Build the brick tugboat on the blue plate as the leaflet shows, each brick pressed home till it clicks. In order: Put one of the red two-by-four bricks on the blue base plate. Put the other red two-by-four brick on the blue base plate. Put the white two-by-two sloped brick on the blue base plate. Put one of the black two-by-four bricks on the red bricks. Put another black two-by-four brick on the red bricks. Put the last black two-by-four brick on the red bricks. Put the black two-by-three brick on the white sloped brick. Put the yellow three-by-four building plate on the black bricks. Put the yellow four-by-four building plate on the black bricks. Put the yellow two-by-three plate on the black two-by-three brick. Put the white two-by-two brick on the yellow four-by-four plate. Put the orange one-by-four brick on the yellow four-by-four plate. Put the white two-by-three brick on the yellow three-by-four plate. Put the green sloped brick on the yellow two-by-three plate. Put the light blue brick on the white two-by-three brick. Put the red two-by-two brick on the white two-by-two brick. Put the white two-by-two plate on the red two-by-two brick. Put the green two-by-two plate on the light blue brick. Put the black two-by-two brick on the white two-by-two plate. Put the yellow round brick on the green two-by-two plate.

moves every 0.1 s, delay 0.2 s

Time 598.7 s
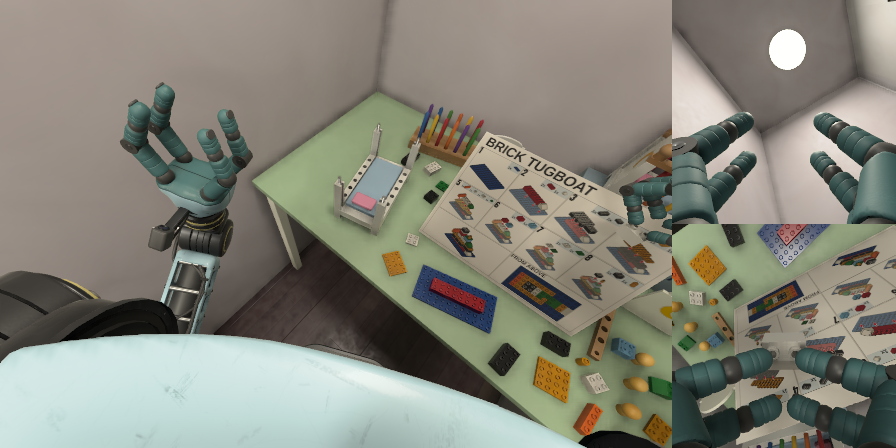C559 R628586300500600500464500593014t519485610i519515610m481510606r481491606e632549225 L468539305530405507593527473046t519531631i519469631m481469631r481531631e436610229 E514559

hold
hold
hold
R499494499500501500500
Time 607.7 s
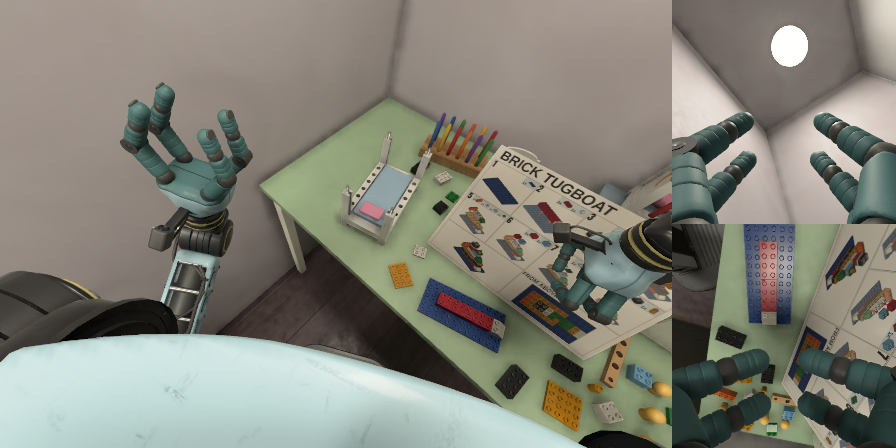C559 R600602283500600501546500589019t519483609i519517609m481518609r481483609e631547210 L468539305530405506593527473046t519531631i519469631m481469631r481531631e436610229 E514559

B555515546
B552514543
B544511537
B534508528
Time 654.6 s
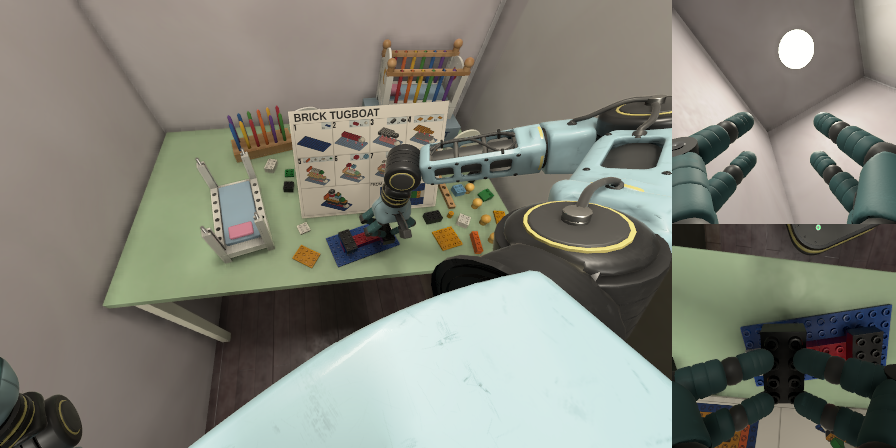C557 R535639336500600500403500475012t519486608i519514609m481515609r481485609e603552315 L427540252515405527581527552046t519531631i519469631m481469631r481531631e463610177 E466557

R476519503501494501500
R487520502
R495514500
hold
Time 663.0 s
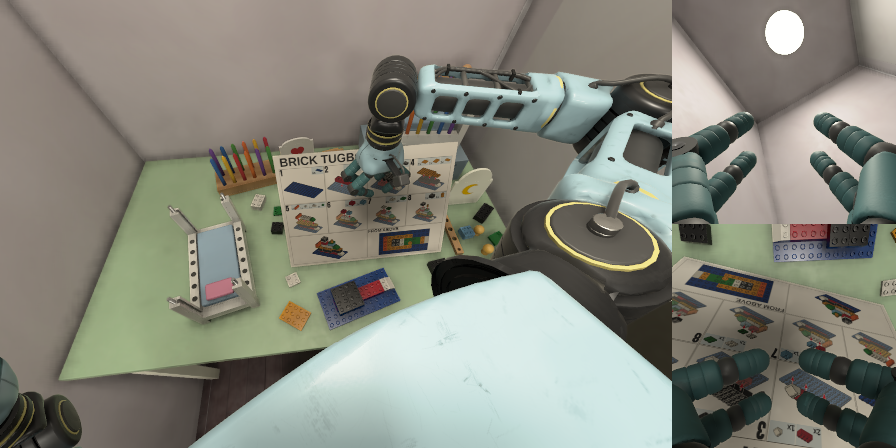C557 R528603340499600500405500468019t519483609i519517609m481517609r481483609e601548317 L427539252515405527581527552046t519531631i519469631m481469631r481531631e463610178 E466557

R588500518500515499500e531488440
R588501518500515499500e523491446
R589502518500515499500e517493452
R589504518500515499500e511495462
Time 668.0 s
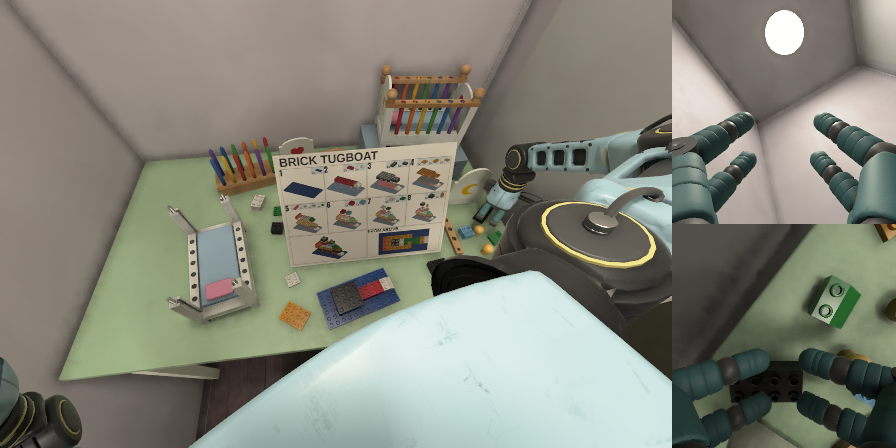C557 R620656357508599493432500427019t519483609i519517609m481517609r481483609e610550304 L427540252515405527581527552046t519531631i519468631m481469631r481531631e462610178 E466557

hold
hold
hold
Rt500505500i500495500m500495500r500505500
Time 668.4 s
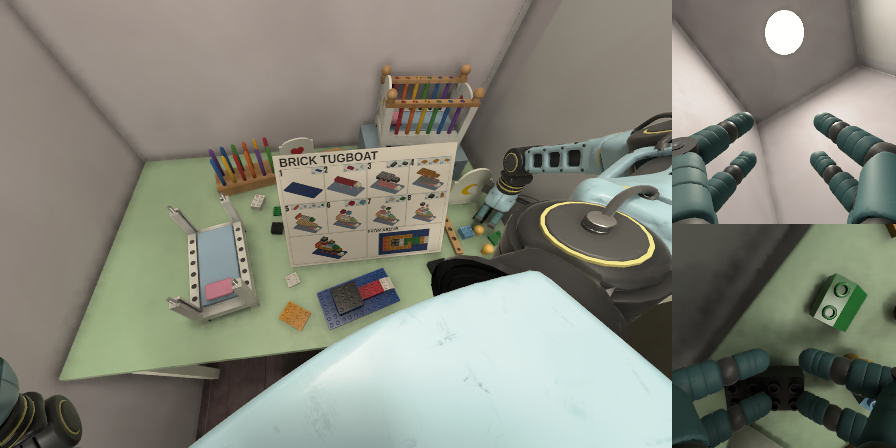C557 R620658356508599493432500427019t519483609i519517609m481517609r481483609e609551306 L427540252515405527581527552046t519531631i519468631m481469631r481531631e462610178 E466557

hold
Rt500505500m500495500r500505500
Rt500500499i500500499m500499500r500501500
Rt500502498i500496497m500495496r500506496
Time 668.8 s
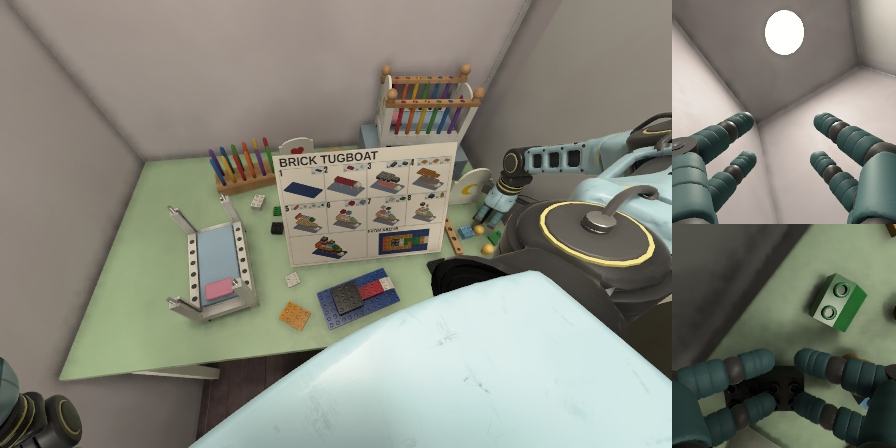C557 R620658356508599493432500427011t519487609i519514609m481514609r481486609e609551306 L427540252515405527581527552046t519531631i519468631m481469631r481531631e462610178 E466557

Rt500505495i500491493m500489491r500511491
Rt500509493i500486490m500484487r500516487
Rt500508494i500488491m500483486r500517486
Rt500504497i500494496r500516486
Rt500501500i500499500m500487490r500513490
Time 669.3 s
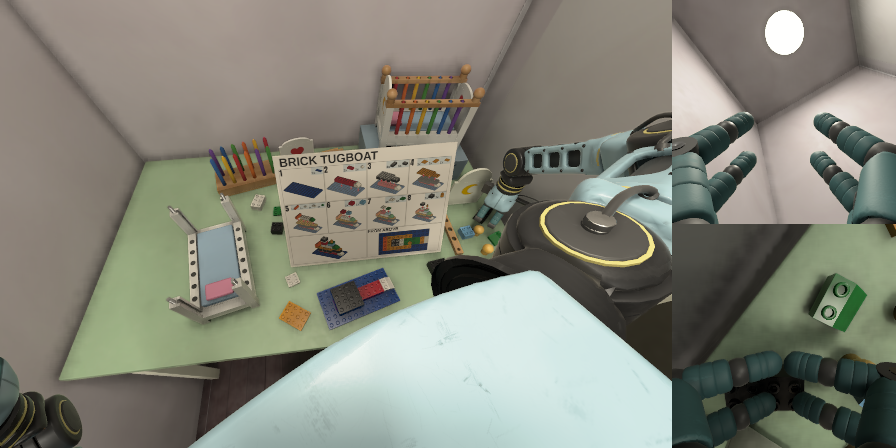C557 R620658356508599493432500427000t519493605i519506603m481514609r481486610e609551306 L427540252515405527581527552046t519531631i519468631m481469631r481531631e462610178 E466557

R500500500t500497502i500504503m500492494r500508494
R500498500t500494504i500509505m500497498r500503498
R500495500t500494503m500498498r500502498
R500489499t500499501i500502501m500494496r500506496
R500484499t500505497i500494496m500489492r500511492
R500483500t500509493i500487490m500483486r500517486
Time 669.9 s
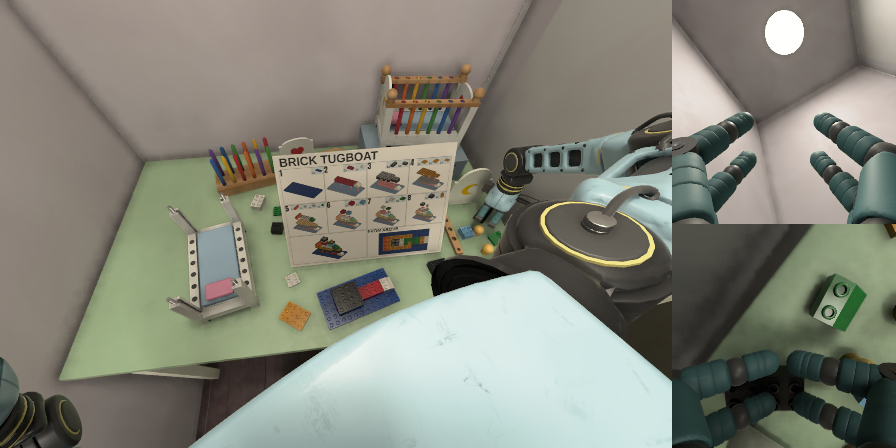C557 R620658356508599493432500427007t519488608i519511607m481514609r481486610e610550305 L427540252515405527581527552046t519531631i519468631m481469631r481531631e462610177 E466557

R500484500t500509492i500487489m500481483r500519483
R499489500t500505497i500493495m500483485r500518485
Rt500501500i500499500m500486489r500514489
Rt500497502i500503503m500490493r500510493
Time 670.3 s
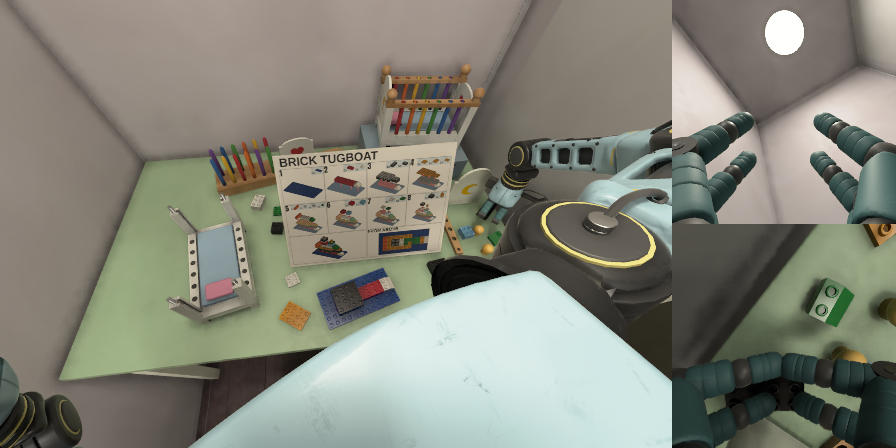C557 R620652356508599493432500427000t519494604i519504602m481514609r481486609e612549302 L427540252515405527581527552046t519531631i519468631m481469631r481531631e462610178 E466557

Rt500494503i500508504m500495497r500505497
R500501499t500494503i500509504m500498498r500502498
Rt500497501i500505502m500496497r500504497
R500494499t500503498i500496497m500490493r500510493
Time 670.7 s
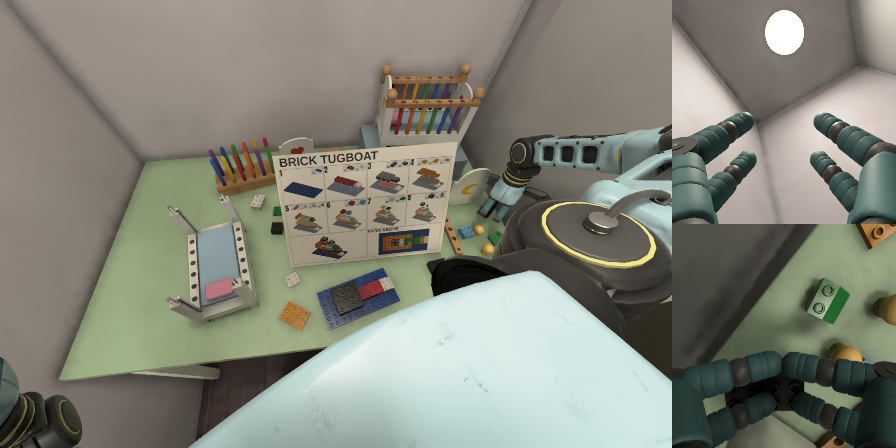C557 R620651356508599493432500427000t519491606i519507605m481514609r481486609e612548301 L427540252515405527581527552046t519531631i519468631m481469631r481531631e462610178 E466557

R500481500t500509493i500488491m500484487r500516487
R500465500t500511491i500484487m500480482r500520481e510495479
R500453499t500507495i500489492r500520482
R500451499t500503497i500496497m500482485r500518484
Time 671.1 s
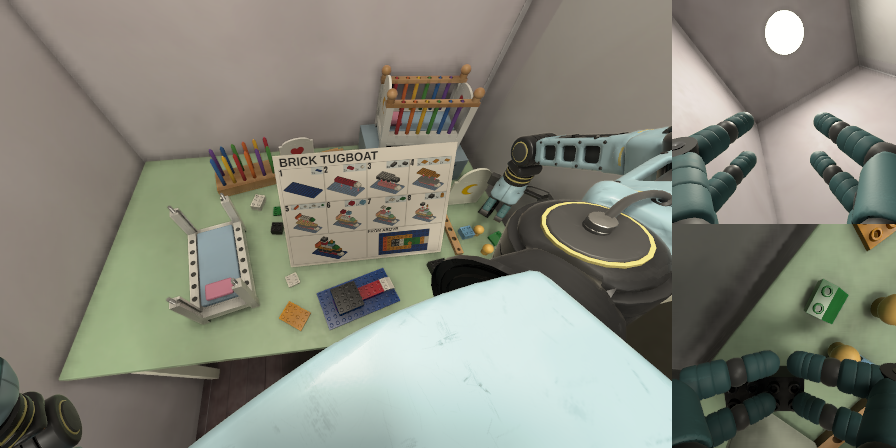C557 R620649356508599493432500427000t519491605i519508604m481514609r481486609e613548300 L427540252515405527581527552046t519531631i519468631m481469631r481531631e462610177 E466557

R500457499t500500499i500500501m500486490r500514489
R500470499t500497501i500504503m500490493r500510493
R500484499t500494503i500508505m500495497r500505497
Rt500494504i500510506m500498499r500503499
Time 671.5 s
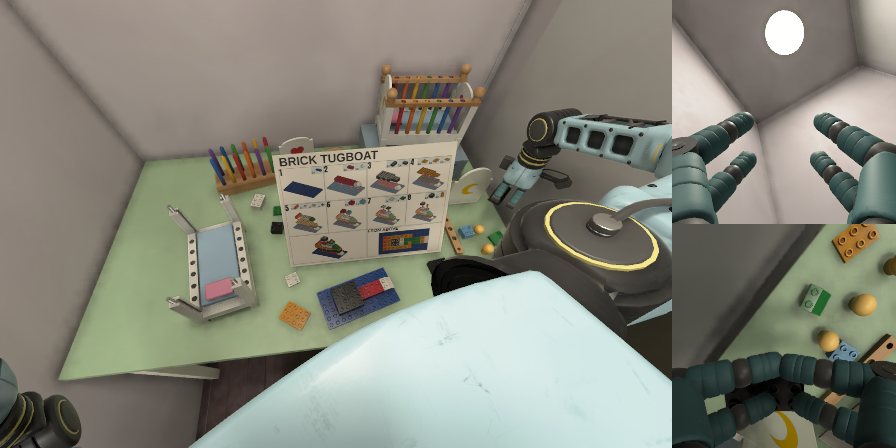C557 R620634357508599494432501427000t519493604i519504602m481514609r481486609e616545292 L427539252515405527581527552046t519531631i519468631m481469631r481531631e462610178 E466557

Rt500499501i500503501m500493495r500508495
R499500500t500506496i500493494m500487490r500514489
Rt500511491i500484487m500481483r500520482
Rt500509492m500480481r500520481
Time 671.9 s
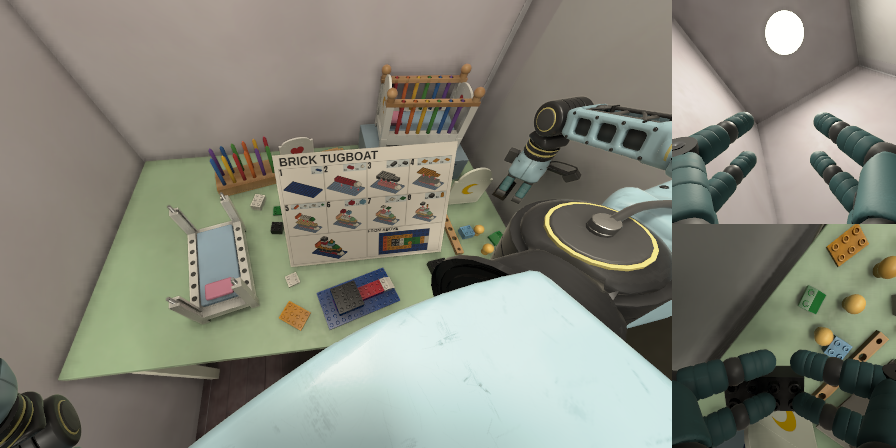C557 R620629356508599493432500427009t519487608i519512607m481514609r481486609e617544290 L427539252515405527581527552046t519531631i519468631m481469631r481531631e462610178 E466557

Rt500505496i500493496m500481483r500519483 B495504500
Rt500501499i500499500m500485488r500516487 B485513500
Rt500498501i500503503m500489492r500512492 B473523500
Rt500495502i500507504m500493495r500507495 B463531500
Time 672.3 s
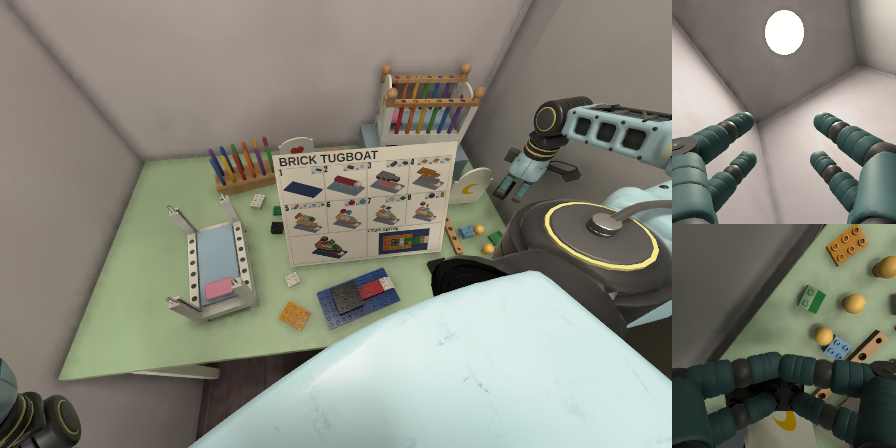C557 R620630356508599493432500427000t519493604i519504601m481514609r481486609e617544290 L427539252515405527581527552046t519531631i519468631m481469631r481531631e462610177 E466557

Rt500493504i500510506m500498499r500502498 B457537500
Rt500496503i500507504m500497498r500504498 B455539500
Rt500502499i500498499m500491494r500510493 B458536500
Rt500509493i500488491m500484487r500516487 B464530500
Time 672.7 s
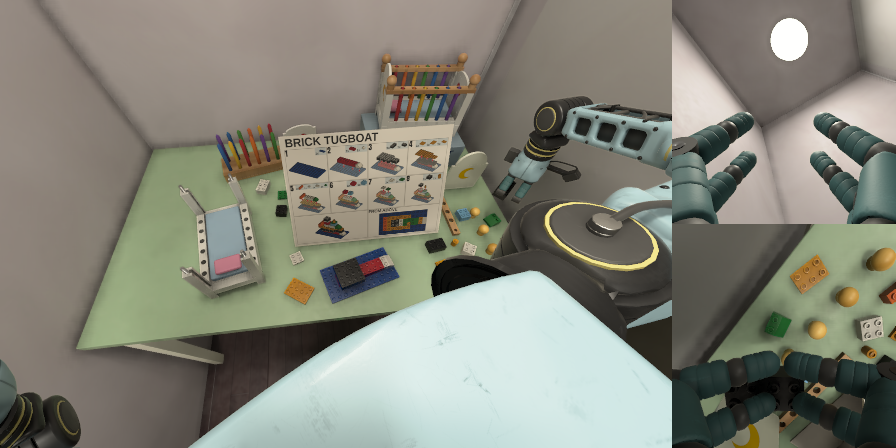C557 R620629356508599493432500427005t519489606i519510605m481514609r481486609e617544290 L427539252515405527581527552046t519531631i519468631m481469631r481531631e462610178 E466557

Rt500512490i500484485m500480481r500521481 B474522500
Rt500508494i500488490m500480482r500520481 B486512500
Rt500503497i500496498m500482485r500518485
R500503503t500499500i500501502m500486490r500514489
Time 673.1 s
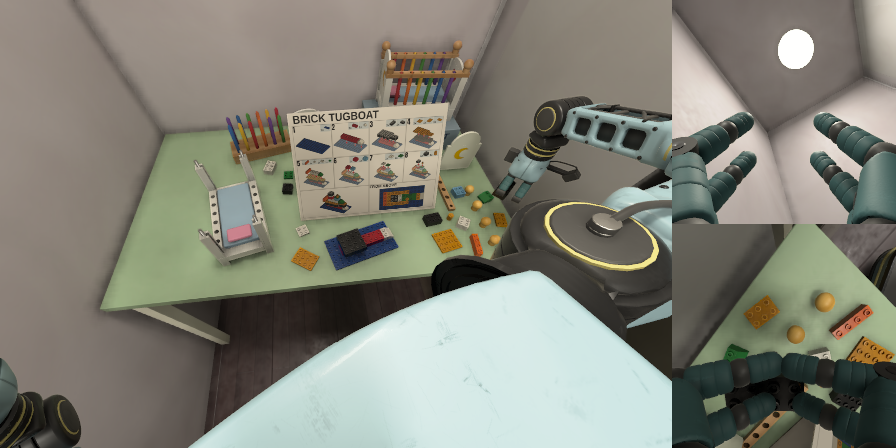C557 R620629357508600494432500427000t519494604i519504601m481514609r481486609e617544291 L427539252515405526581527552046t519531631i519468631m481469631r481531631e462610178 E466557

Rt500496502i500505504m500491494r500510493
Rt500494503i500509505m500495497r500505497
Rt500494503i500509505m500498498r500502498
Rt500499500i500501500m500492494r500508494
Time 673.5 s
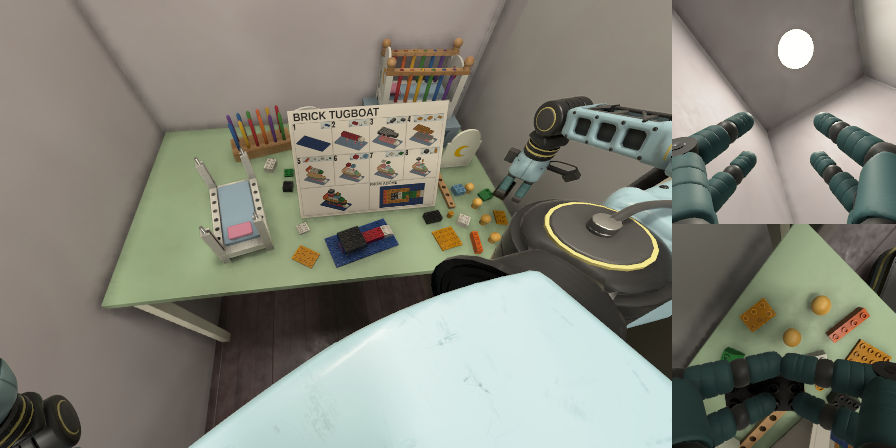C557 R620630356508599493432500427000t519492605i519506603m481514609r481486609e617544290 L427539252515405527581527552046t519531631i519469631m481469631r481531631e462610177 E466557

Rt500506496i500491494m500486490r500514489
Rt500512491i500484486m500480482r500520482
Ri500487489r500521481
Rt500505496i500493496r500520482
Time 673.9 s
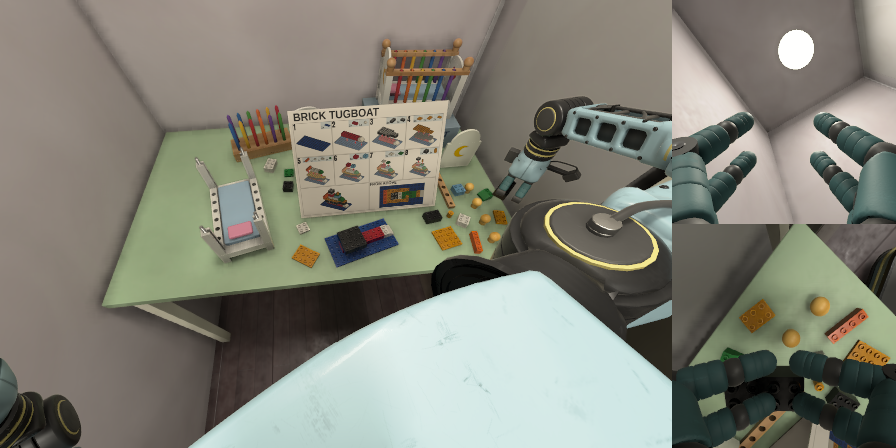C557 R620629356508599493432500427005t519489606i519509605m481514609r481486609e617544290 L427539252515405527581527552046t519531631i519468631m481469631r481531631e462610178 E466557

Rt500501498i500499500m500484487r500517486
Rt500498500i500503502m500488491r500513490
Rt500496502i500507504m500492495r500508494
R498496499t500494504i500510506m500497499r500503498
R495488498t500497502i500506504m500495497r500505496
R484490495t500503498i500496498m500489492r500512492
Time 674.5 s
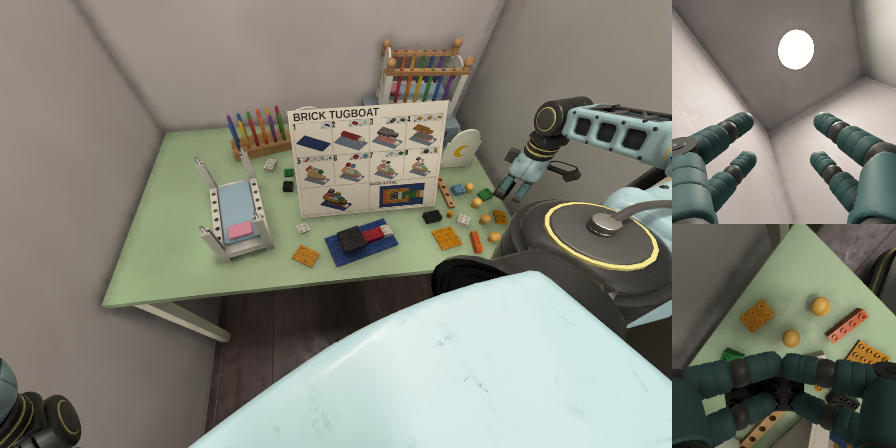C557 R620629356508599493432500427000t519491605i519506603m481514609r481486609e617544290 L427539252515405527581527552046t519531631i519468631m481469631r481531631e462610178 E466557

R469499491t500509493i500487490m500482485r500518485
R450514486t500510491i500485486m500480481r500520481
R435525482t500506495i500490492m500480482r500520482
R424532479t500503497i500497498m500483485r500517485
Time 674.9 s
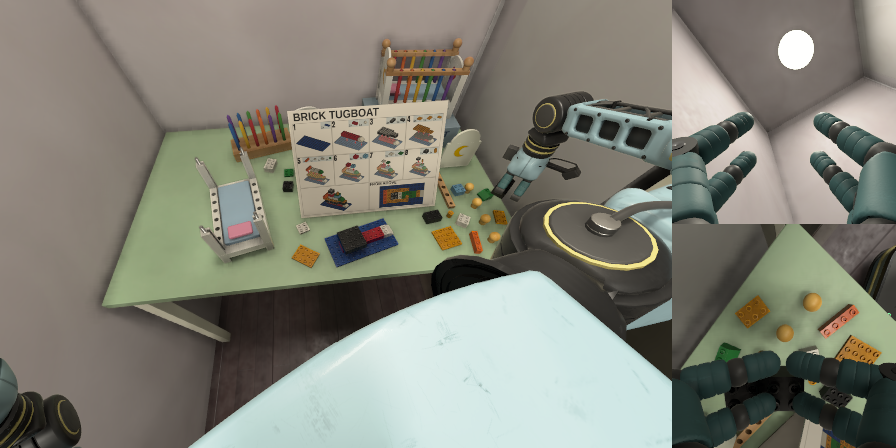C557 R614627355508599493432500427000t519493604i519505602m481514609r481486609e617543289 L427539252515405527581527552046t519531631i519468631m481469631r481531631e462610178 E466557

R419535477t500499500i500501502m500486490r500514490e493508522
R418536477t500497502i500505504m500491494r500509494
R419535477t500494503i500509505m500496497r500504497
R426534479t500494503i500509505m500498498r500502498
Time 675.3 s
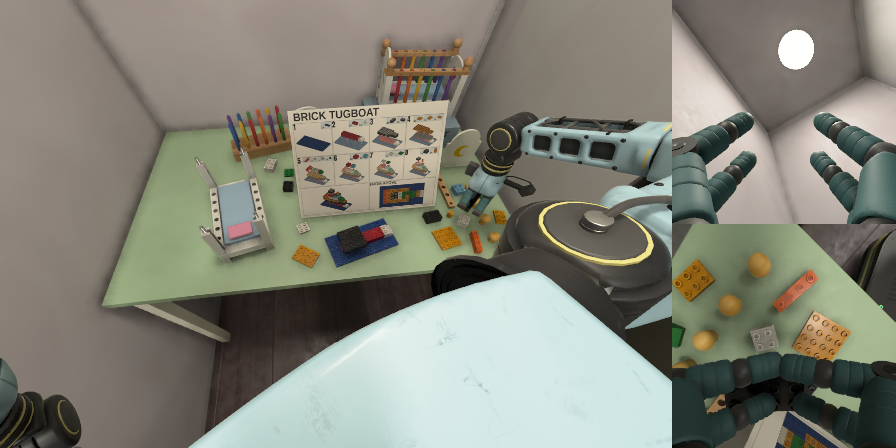C557 R594636349509599493432501427000t519493604i519504602m481514609r481486609e616544293 L427539252515405527581527552046t519531631i519469631m481469631r481531631e462610178 E466557

R437532481t500499500i500501501m500492495r500508495
R454531487t500506496i500492494m500486490r500514490
R472530491t500511491i500484486m500480482r500520482
R487527496t500510492i500486488r500521481
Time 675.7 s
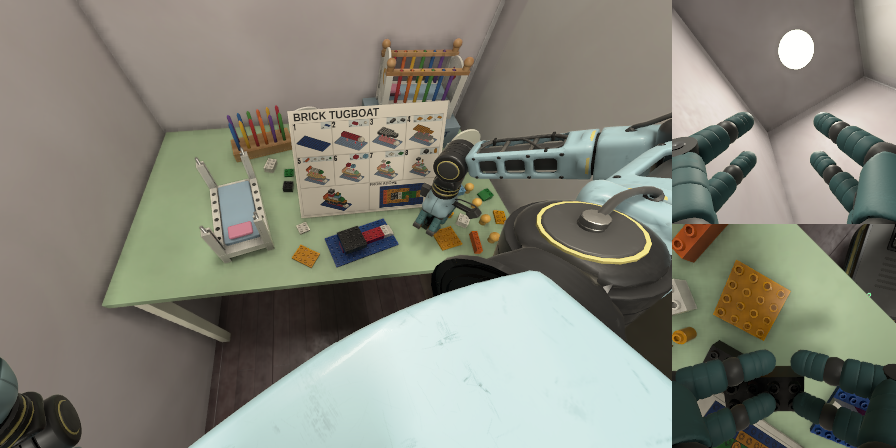C557 R569647343508599493432501427009t519487607i519512607m481514609r481486609e610548305 L427539252515405527581527552046t519531631i519469631m481469631r481531631e463610178 E466557

R495521498t500505495i500493495r500520482
R499515499t500502498i500499500m500484487r500516487
R500510499t500499500i500503502m500488491r500512491
Rt500496502i500507504m500492495r500508495
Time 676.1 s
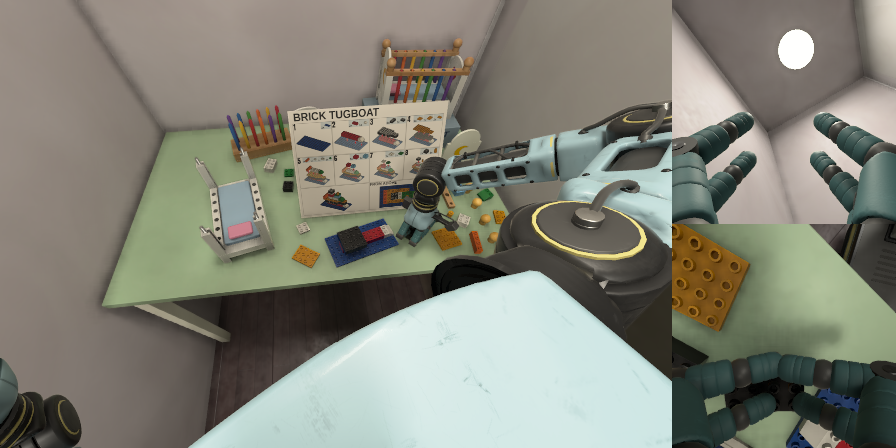C557 R562656341508599493432500427000t519493604i519504601m481514609r481486609e605552312 L427539252515405527581527552046t519531631i519468631m481469631r481531631e463610178 E466557

Rt500493504i500510506m500497498r500503498
hold
Rt500501499i500499499m500491494r500509494
Rt500508494i500489492m500485488r500515488
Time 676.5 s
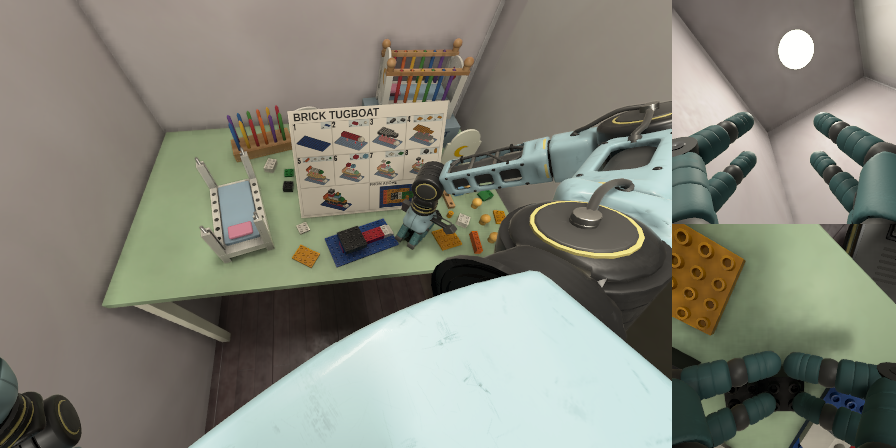C557 R562658341508599493432500427004t519489606i519509604m481514609r481486609e604552313 L427539252515405527581527552046t519531631i519468631m481469631r481531631e462610178 E466557

Rt500512490i500483485m500480481r500520481
Rt500509493i500487490r500521481
Rt500504497i500495498m500481484r500519484
Rt500502498i500498500m500483486r500517486
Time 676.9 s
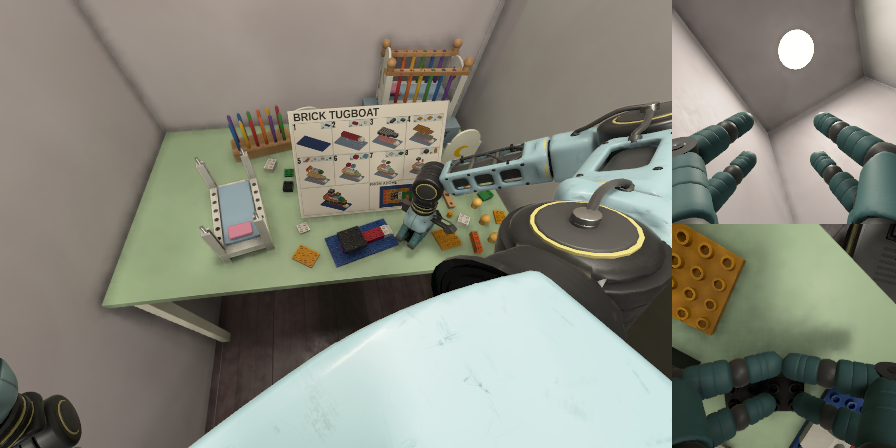C557 R562658341508599493432500427000t519493604i519504601m481514609r481486609e604552313 L427539252515405527581527552046t519531631i519468631m481469631r481531631e462610178 E466557

Rt500498500i500503502m500488490r500512490
Rt500491504i500511506m500497497r500503497
Rt500488505i500516507m500503500r500497500
Ri500513506m500504500r500496500
Rm500505500r500495500
Ri500503501m500503500r500497500
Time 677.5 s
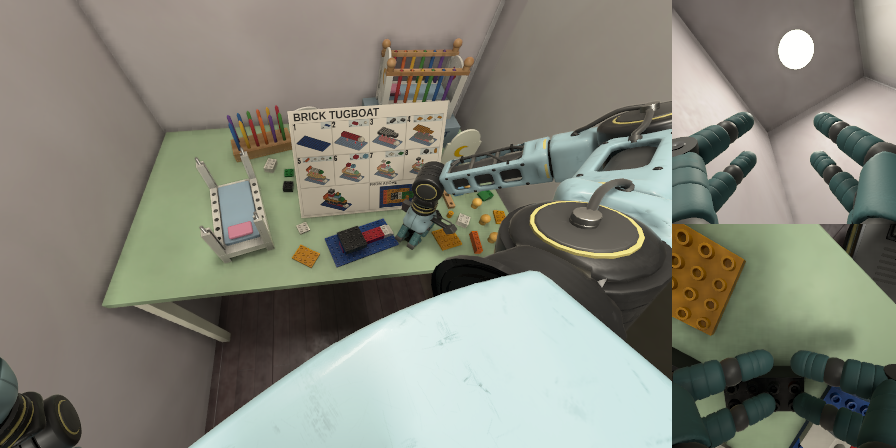C557 R562658341508599493432500427015t519484608i519515607m481515608r481485609e604552313 L427539252515405527581527552046t519531631i519468631m481469631r481531631e462610178 E466557

Ri500500501m500501500r500499500
Rt500501499
Rt500501499
Rt500501500
Ri500499500
hold
R500498500
R500494500t500501500i500499500m500499500r500501500
R500488500500502500500
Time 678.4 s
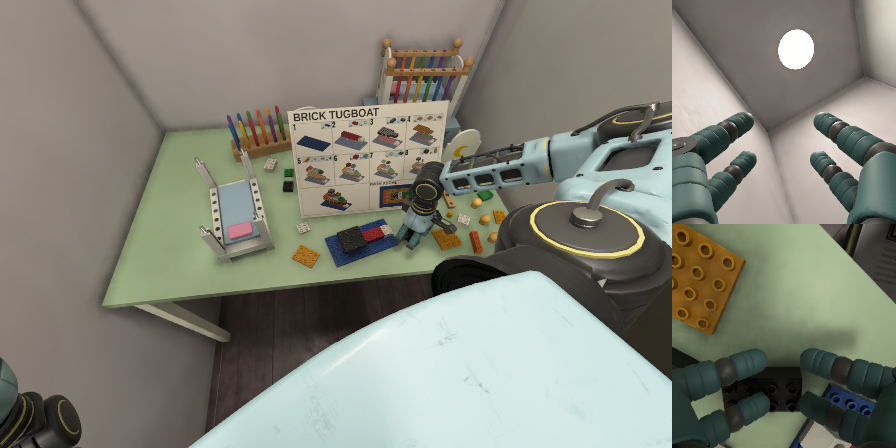C557 R562658341508599493432500427021t519482609i519518609m481518609r481482609e604552313 L427539252515405527581527552046t519531631i519468631m481469631r481531631e462610178 E466557

R500481500501506501500
R499480502501517501500
R500484504502531501500
R499491506502544501500
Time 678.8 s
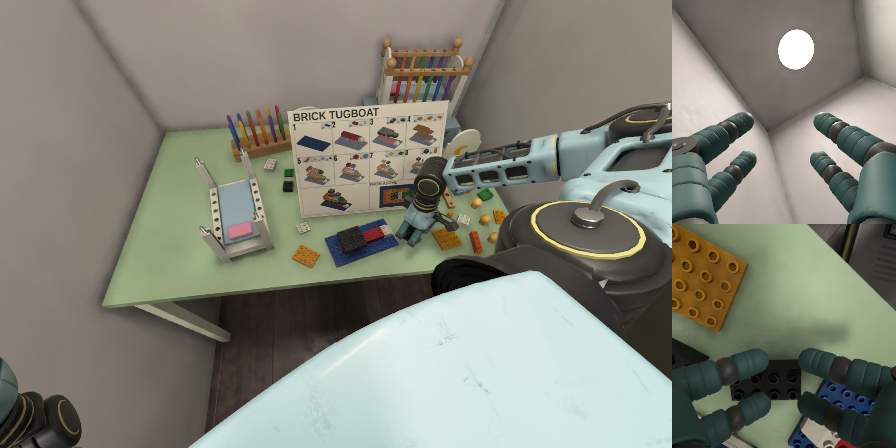C557 R562654341507600493429500429019t519482609i519517609m481517609r481483609e606551311 L427539252515405527581527552046t519531631i519469631m481469631r481531631e462610178 E466557

R500496507503552501500
R500498508503556501500
R500498508504558501500
R500498508504559500500
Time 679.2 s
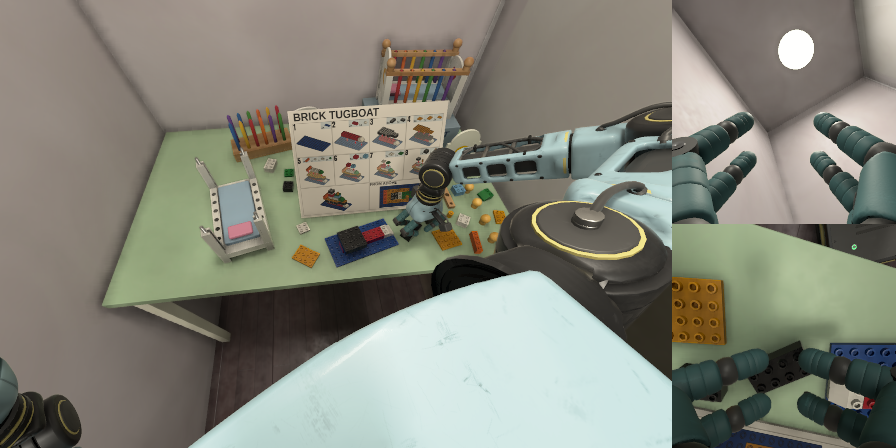C557 R562650343503600494405501470019t519483609i519517609m481517609r481483609e608550308 L427539252515405527581527552046t519531631i519468631m481469631r481531631e462610178 E466557

R499498508504558500500
R499500508504553499500
R499503506503546499500
R500509504502534499500
